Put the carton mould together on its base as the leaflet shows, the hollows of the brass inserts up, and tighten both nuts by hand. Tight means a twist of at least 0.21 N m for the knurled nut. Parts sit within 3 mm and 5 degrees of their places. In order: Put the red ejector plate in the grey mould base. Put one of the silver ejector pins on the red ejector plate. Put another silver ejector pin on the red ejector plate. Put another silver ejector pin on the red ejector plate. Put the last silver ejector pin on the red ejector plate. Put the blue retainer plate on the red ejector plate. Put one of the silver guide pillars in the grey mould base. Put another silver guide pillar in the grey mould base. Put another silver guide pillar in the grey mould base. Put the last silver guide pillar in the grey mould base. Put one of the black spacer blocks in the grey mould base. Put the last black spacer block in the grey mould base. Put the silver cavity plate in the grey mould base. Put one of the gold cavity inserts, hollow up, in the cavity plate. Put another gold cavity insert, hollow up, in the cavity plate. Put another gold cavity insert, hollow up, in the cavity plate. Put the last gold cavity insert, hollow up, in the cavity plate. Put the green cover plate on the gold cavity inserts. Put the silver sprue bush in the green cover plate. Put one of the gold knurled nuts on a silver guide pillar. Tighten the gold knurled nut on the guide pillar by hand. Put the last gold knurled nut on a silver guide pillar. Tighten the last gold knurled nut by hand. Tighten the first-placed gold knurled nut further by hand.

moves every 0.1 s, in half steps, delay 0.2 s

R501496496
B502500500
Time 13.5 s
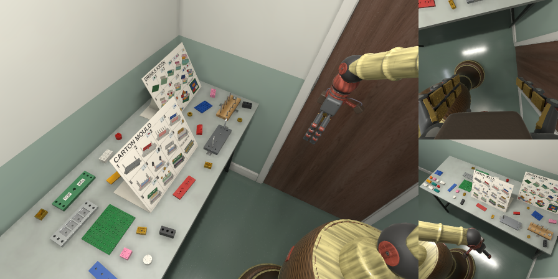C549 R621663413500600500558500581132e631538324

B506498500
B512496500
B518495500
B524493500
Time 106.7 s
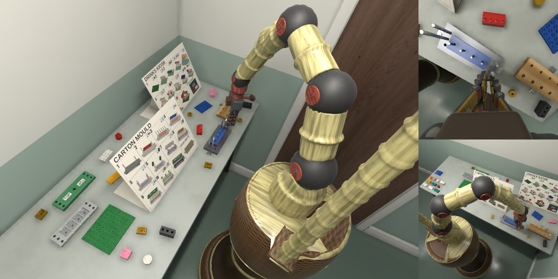C549 R553727480500600501486499599007e569571422

R500508498
R500508498
R500504498
R501500496
hold
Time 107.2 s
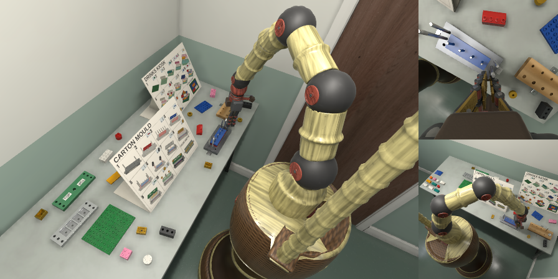C549 R553728480500600500486500599007e569572423

hold
R500498498498500500510
hold
R501498496500500500500
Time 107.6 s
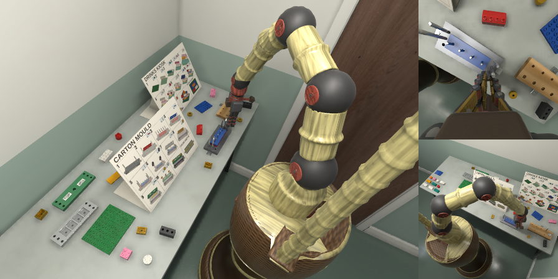C549 R553729480500600501486499599007e569573423

R501498496
hold
hold
hold
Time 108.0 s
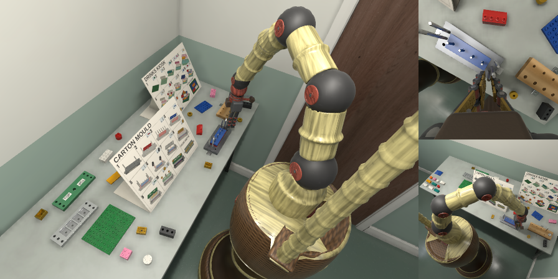C549 R553729480500600500486500599017e569573423

hold
R500472498
R500446500
R501426513
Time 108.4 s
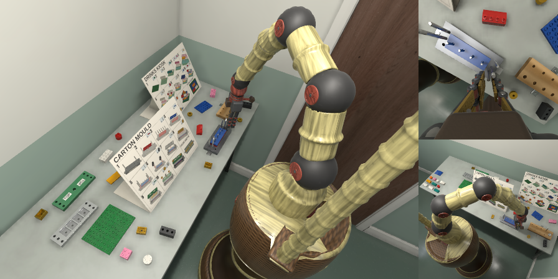C549 R553729480501600500486500599017e569573423

R505424528
R508440562
R509466591
R511488606
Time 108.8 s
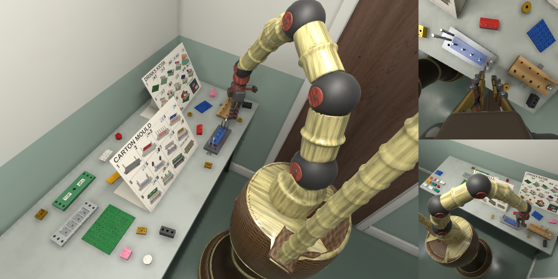C549 R553714485500600501486499599017e571566418

R512496610
R513496608
R513494606
R511494606
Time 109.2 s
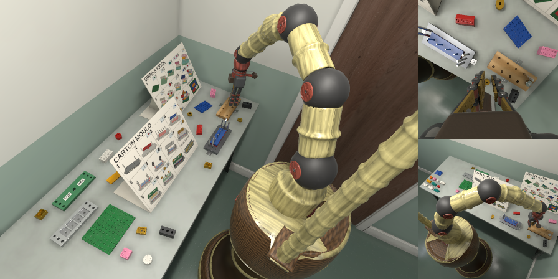C549 R556712509501600499486501599017e572573429

R513498606
R512508602
R511520589
R506530559
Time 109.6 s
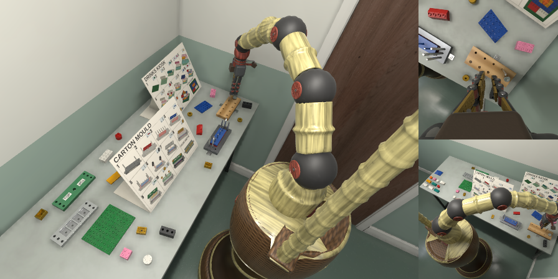C549 R558712532501600499486501599017e573586441

R504532528
R501520506
hold
hold
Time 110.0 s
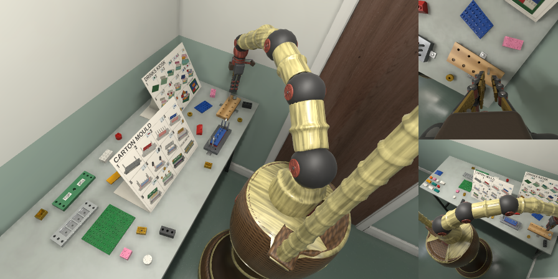C549 R559719544501600499486501599017e574601450

hold
hold
hold
R500518498
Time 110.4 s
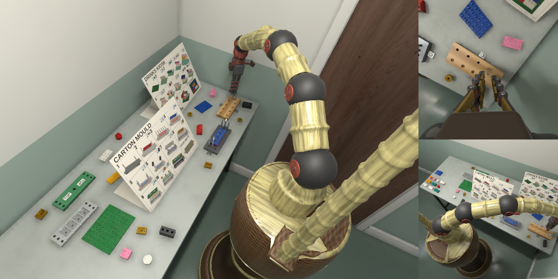C549 R559719544501600500486500599017e574601450

R501540496
R501546496
R500532498
R501514496
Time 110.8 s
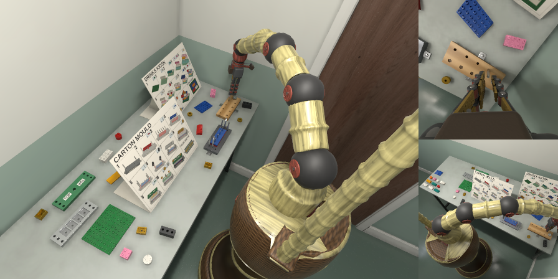C549 R559725543501600500486500599017e574605451

hold
hold
R500496498500500500483
hold
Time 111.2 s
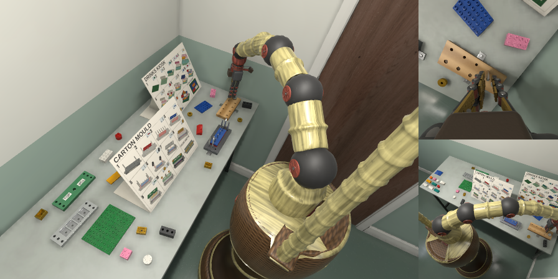C549 R559729544501600500486500599017e573607452

hold
hold
hold
hold
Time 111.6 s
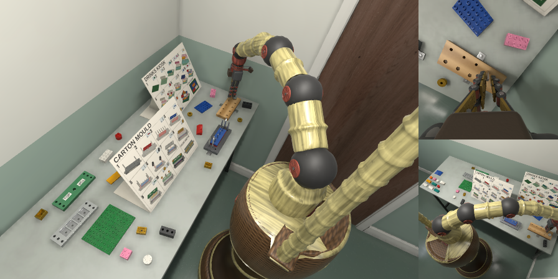C549 R559729544501600500486500599008e573608452

R501494496
hold
hold
hold
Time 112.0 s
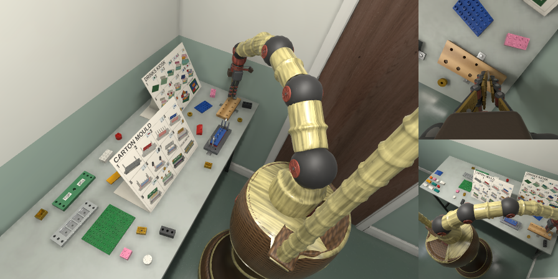C549 R559729544501600500486500599007e573608452

R499472496
R498444493
R492418484
R482412463
R465430440
